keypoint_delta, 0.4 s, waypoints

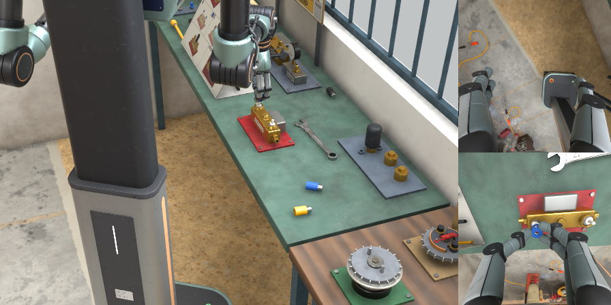R 74 943 1579, 0 100 0, 30 0 -95, 10, tips 0 -13 146, 12 14 147, -12 14 147. L -419 849 1617, -2 97 26, 96 8 -25, 126, tips 0 75 145, 12 -74 147, -12 -74 147. Base. Camera 1043, -1 59 81, 100 1 0

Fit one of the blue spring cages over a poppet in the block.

R500517500503499491497499510t500506498i500496498m500496498 L500500500 B500500500
